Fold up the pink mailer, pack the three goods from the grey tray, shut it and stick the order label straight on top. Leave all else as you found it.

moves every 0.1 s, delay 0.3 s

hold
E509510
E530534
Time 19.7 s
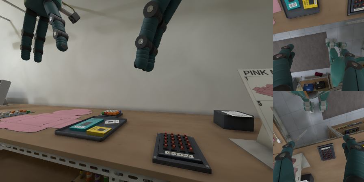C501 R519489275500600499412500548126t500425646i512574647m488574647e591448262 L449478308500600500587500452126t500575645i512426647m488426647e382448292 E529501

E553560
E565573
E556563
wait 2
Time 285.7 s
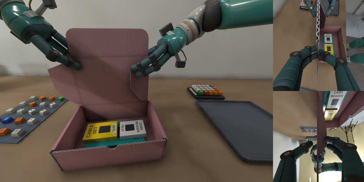C528 R500518325416553486517500401033t500477644i512524646m488529646e598480277 L459515320564576508512500401000t500507645i512492647m488493646e381453256 E500528

Rt500505499i500494499m500495499
Rt500506499i500494499m500494499 Li500517491
Rt500505499i500494499
Rt500505499i500494499m500495499
Rt500506499i500493499m500495500
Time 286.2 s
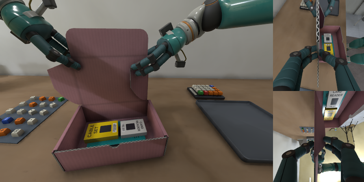C528 R500518325416553486516500401023t500482643i512520645m488524645e598480277 L459515320564576508512500401000t500507645i512492647m488493646e380453256 E500528

Rt500506498i500493498m500494499
Rt500507498i500492498m500494499
Rt500508498i500491498m500494499
Rt500508497i500491497m500495499
Rt500508497i500491497m500494498
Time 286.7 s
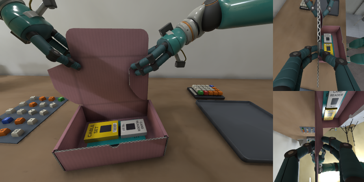C528 R500518325416553486516500401013t500487643i512515645m488518645e597480277 L459515320564576508512500401000t500507645i512492646m488493646e380453256 E500528

Rt500508497i500490497m500494499
Rt500509497i500489497m500494499
Rt500510496i500489496m500494498
Rt500512495i500487495m500493498
Rt500513494i500486494m500492497
Rt500514494m500491497
Rt500515493i500485494 L499499500500499500500t500485493i500512495m500512495
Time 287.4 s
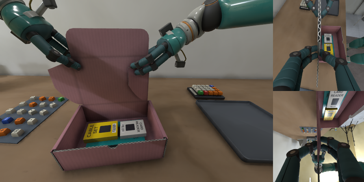C528 R500518325416553486516500401004t500491643i512511646m488512644e597480277 L459515320564576508512500401000t500507645i512492646m488493646e381453256 E500528

Rt500516492i500484493m500490496 L498494499499494501500t500495498i500504499m500504499
Rt500517491i500483492m500488495 L498493499498489502500t500501500i500499500m500499500
L497496500496487502500t500502500i500498500m500498500
Rt500518491i500481492m500487495 L496499500495486502500t500499499i500500499m500502499
L497500500496486502500t500499499i500499500m500501499
Rt500519490i500480491m500485494 L498500499496487502500t500502499i500496500m500499499
Rt500520489i500479490 L497500499495487502500t500511499i500490500m500491498
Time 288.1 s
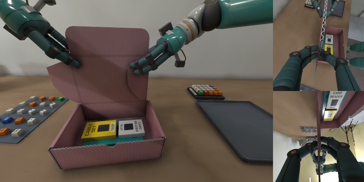C528 R500518325416553486516500401003t500491643i512511646m488512645e597480277 L458514320561578514525498403002t500509646i512491646m488490647e380450255 E500528

L496500500495486502500t500506499i500497500m500497498
L497500500496486502500t500511500i500491500m500490499
L498500500496487502500t500505501i500495501m500495501
L498500499496487502500t500508501i500490501m500491501e505487500
L498500500496487502500t500504500i500494500m500496500
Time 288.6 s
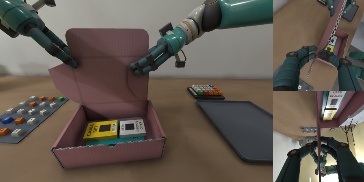C528 R500518325416553486516500401003t500491643i512511646m488512645e597480277 L456514320554581522549491413015t500517645i512485646m488485646e380445253 E500528

L498500500495486502500t500506500i500493500m500494500
L497500500495486502500t500503500i500497500m500497500
L497501500496487502500t500506500i500494500m500494500
L498501500496487502500t500504500i500496500m500496500
L498500500495486502500t500506500i500494500m500494500
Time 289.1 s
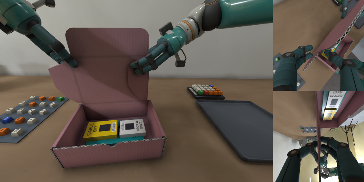C528 R500517325416553486516500401003t500491643i512511646m488512645e598480277 L455514320546584527567487427031t500525645i512477647m488477646e382439252 E500528

L498500500495486502500t500503500
L498500500496487502500t500505500i500495500m500495500
L497500500496487502500
L497500500496486502500t500505500i500495500m500495500e510490504
L498501500496486502500
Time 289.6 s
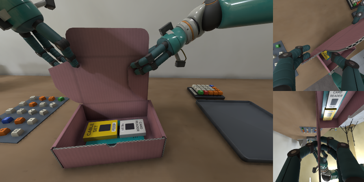C528 R500517325416553486516500401003t500491643i512511646m488512645e598480277 L453514320535589530585483451046t500532646i512469647m488469646e385435253 E500528

L500500497498485501500
L500500494501483500500i500499500m500499500
L500500494503481500500
Rt500517491i500481491m500486494 L501500494503481500500t500499500
Rt500512494i500484493m500490496 L501500494503481500500
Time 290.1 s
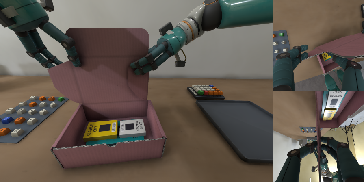C528 R500517325416553486516500401003t500491643i512511646m488512645e598480277 L452515320525592531595483473056t500537646i512464647m488464646e389430255 E500528

L501500494503480499500t500499500
Rt500513494 L502500494501480498500t500493499i500505499m500505500e509494504
Rt500516492i500483492m500489495 L502500495500480497500t500486498i500510499m500510499e510494505
Rt500519490i500481491m500487494 L502499495499480497500t500478495i500516497m500516497
Rt500521489i500480490m500486494 L503500496499480496500i500513497
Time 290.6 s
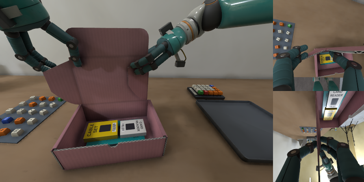C528 R500517325416553486516500401003t500491644i512511646m488512645e598480277 L452515316511589543598483508058t500539646i512464647m488464646e392427255 E500528

L504498496499483494500t500489497i500510498m500513497
L503498496499486492500t500496500i500505500m500510499
L501498497498491487500t500502502i500499502m500505500
L500497498498496483500t500507503i500493503m500500501
L499497499499498481500t500516503i500484502m500490501e474511480
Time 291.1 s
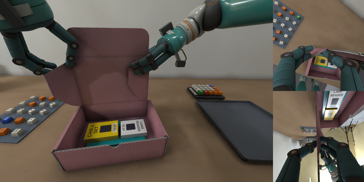C528 R500517325416553486516500401003t500491644i512510646m488512645e598480277 L453515314502589545588477541025t500519642i512480644m488473645e396425257 E500528

L499497499500498481500t500509502i500492501m500497500
L499497499499498481500t500517501i500489500m500490500
L499498499499498481500t500511501i500497500m500497500
L499498499499498481500t500516500i500494500m500492500
L500499499498498481500t500513500
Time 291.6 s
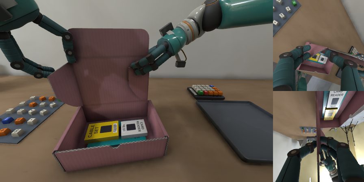C528 R500518325416553486516500401003t500491644i512510646m488512645e598480277 L453514313522587544576457549039t500526645i512472647m488470647e385430249 E500528

L500500499496498481500t500511500m500495500
L500500499495498482500t500508500
L499500500497498489500t500503501i500501500
Lt500491499i500506499m500507499
Lt500480497i500512498m500514498
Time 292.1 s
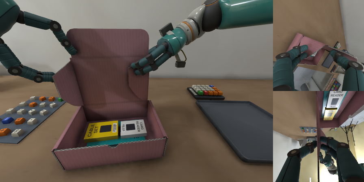C528 R500518325416553486516500401003t500491644i512510646m488511645e597480277 L454513312552574542552434553062t500541645i512464646m488460647e375438241 E500528

Lt500472494i500518496m500522496
L501501500499500499500t500503501i500495501m500501501
L501504500497498493500m500494502
L501507499496496486500t500511503i500492502m500495502
Rt500519490m500487494 L498507499497495482500t500506501i500495501m500494501
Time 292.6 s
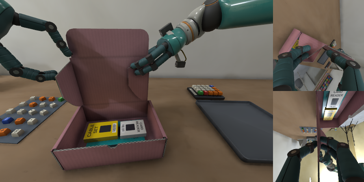C528 R500518325416553486516500401003t500491644i512511646m488511645e597480277 L454512312558570541545430556037t500525643i512474645m488469645e373441239 E500528

Rm500486494 L496504500500494482500i500498500m500497500
Rt500520489 L495502500501493483500
L496501500501493484500t500503500e490524487
Ri500479489m500486493 L496501501500493486500t500504500i500499500m500499500
L497501502498494487500t500501500i500499500
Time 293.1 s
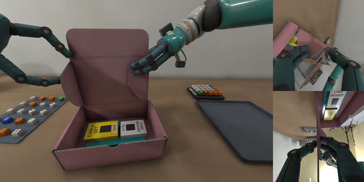C528 R500518325416553486516500401003t500491644i512510646m488511645e597480277 L453514311570557543524424561053t500535645i512466647m488464647e368451235 E500528

L497500503495496489500t500503500i500496500m500497500
L498500504492498493500m500498500
L500500506490500496500t500505500i500494500m500496500
L501500507489501497500
L501501507489501497500t500505500i500495500m500496499
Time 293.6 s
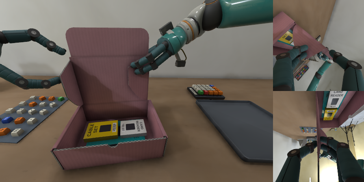C528 R500517325416553486516500401003t500491644i512510646m488511645e598480277 L451514312577540550499423564059t500538645i512464647m488460647e364461229 E500528

L501501506489502498500
L504501505489505500500
L509501505490510503500
L512503504490513506500i500499500
L513504503490514507500m500502501
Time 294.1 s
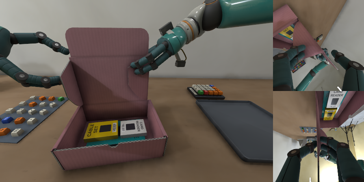C528 R500517325416553486516500401003t500491644i512510646m488511645e598480277 L451514315580544540495437578072t500544645i512457647m488453646e367460235 E500528

L512503502491511505500t500499500i500501500
Rt500516492i500483492m500489496 L509503501495504501500t500493500i500505500m500506501
Rt500513494i500485493m500491497 L506502500498498498500t500486499i500511499m500512500
L505503499498496497500t500477496i500518498m500519498
Rt500515493i500484493m500490496 L504502499498496497500t500483497i500514498
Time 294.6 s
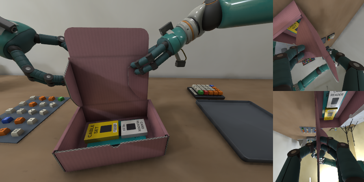C528 R500517325416553486516500401003t500491644i512510646m488512645e598480277 L456516316582556513518453587074t500545645i512456647m488453646e374458249 E500528

Rt500517491i500482491m500488495 L504502500499496496500t500505501i500499501m500505500
Rt500520489i500480490m500486494 L505502500499496496500t500509503i500496502m500503501
Rt500515493i500484493m500490496 L505502500498496497500
L505502500497496497500t500497500i500502500m500502500
Rt500517491i500482491m500488495 L505502501497495498500t500492499i500506499m500504500
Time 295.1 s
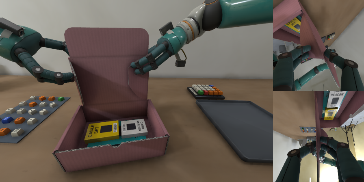C528 R500517325416553486516500401003t500491644i512510646m488512645e598480277 L459517316584553515511456589039t500526643i512472645m488467645e374460249 E500528

L505502501496495498500i500505499m500503500
L504501502496495498500t500494499i500504499m500503500
Rt500520489i500480490m500486494 L504502502496495499500t500496500i500505500m500504500
Rm500485493 L505502503496495499500t500497500
L505501503494496498500t500497500i500504500m500504500
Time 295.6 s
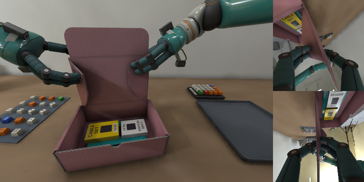C528 R500517325416553486516500401003t500491644i512510646m488512645e598480277 L461518317585549519502461592040t500527645i512471646m488469646e373461249 E500528

Rt500521489 L505501503492496499500t500497500i500504500m500504500
L504501504489497499500t500497500i500504500
L504501506485499499500t500497500i500504500m500503500
L503502507482500500500t500497500i500505500m500503500
L503502507481500500500t500497499m500503499
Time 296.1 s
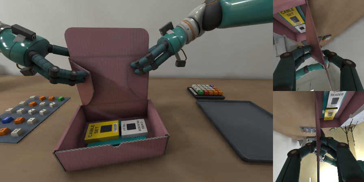C528 R500517325416553486516500401003t500491644i512510646m488511645e598480277 L463519318584550521493471595031t500522644i512475646m488473646e375461251 E500528

L502501505484500500500t500497499i500505499m500504499e514496514
Lt500496499i500505499m500505499
Lt500496499
L500502500t500496499i500505499m500505499
Lt500495499i500505499m500506499
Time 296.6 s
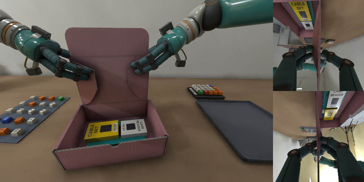C528 R500517325416553486516500401003t500491644i512510646m488511645e598480277 L465520320585553508492498600024t500518644i512479646m488476646e381459258 E500528

Lt500495499i500505499m500506499
Lt500495499i500506499m500506499
Lt500494498i500506498m500506498
L500500500t500493498i500507498m500507499
Lt500492497i500507498m500506499
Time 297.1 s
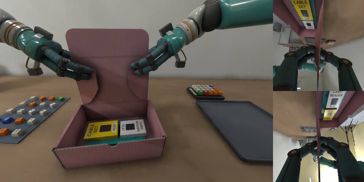C528 R500518325416553486516500401003t500491644i512510646m488511645e597480277 L465520321585553506492502600013t500512643i512484645m488481645e381459259 E500528

Rt500519490m500487494 Lt500492497i500507498m500505499
Rt500513494i500485493m500491497 Lt500491497i500509498m500506499
Lt500491496i500509497m500507498
Rt500516492i500483492m500489496 Lt500490495i500510496m500508497
Rt500518490i500481490m500487494 Lt500488495i500511496m500509497
Rt500521488i500479489m500485493 Lt500487494i500512495
Lm500509497
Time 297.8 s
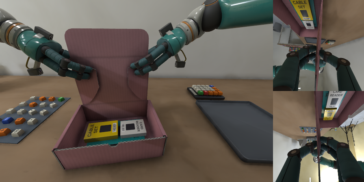C528 R500518325416553486516500401003t500491644i512510646m488512645e597480277 L465520321585553506492502600004t500508643i512488645m488487645e382459259 E500528

Lm500510497
Rt500520489
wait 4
L501500500
hold
hold
R501501500500501500500t500512495i500488495m500492497 L500500498500499500500t500493497i500507498m500505498
R502502499499502500500t500501500i500499500m500499500 L499500497500498500500t500499500i500501500m500501500
R503503498499502500500t500499500i500501500m500501500 L498500497500498500500t500501500i500499500m500499500
R504504498t500498500i500503500m500502500 L497501498500498500500t500502500i500497500m500497500
R505505499499502500500t500497499i500504499m500503499 L496501499500498500500t500503500i500496500m500496500
R505503499499502500500t500502499i500499500m500499500 L495500498500498500500t500499499i500501499m500501499
R510502498t500493499i500507500m500506500 L490500496t500508500i500494500m500495500
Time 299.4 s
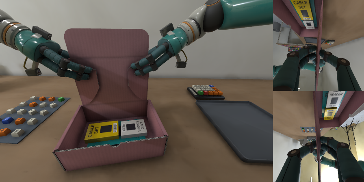C528 R500518325416553487515499401005t500490645i512511647m488513645e599480276 L465520320585553507490502600006t500510644i512488646m488486646e381459258 E500528

R518501498t500493500i500506500m500506500 L483500495i500496500
R525500499t500484500i500513500m500515500 L476499494t500517501i500488501m500488500
R529500501t500485500m500515500 L471499494t500516501m500489500
R536500502t500490500i500508500m500510500 L464500494t500509501
R539500503t500499500m500500501 L461501495t500501500m500499500
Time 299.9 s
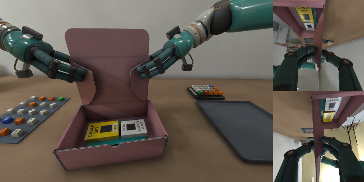C528 R506520324416553489512498401020t500481645i512517646m488520646e603481274 L460520318584553510488502599021t500518644i512482646m488478647e378459254 E500528

R525500502m500495501 L475500497t500498500m500503500
R509501501 L491500499m500504500
Rm500497500
hold
hold
